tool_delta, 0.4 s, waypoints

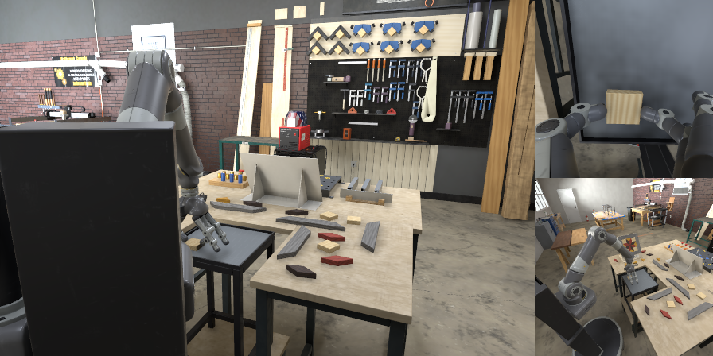R -260 522 1164, 3 100 0, 93 -3 -38, 52, tips 0 -38 162, 30 114 166, 0 36 164, -30 113 166. Base. Camera 543, 0 24 97, 100 -1 0

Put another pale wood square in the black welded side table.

R501503487500500501499t500500501i500504497m500499499r500504497
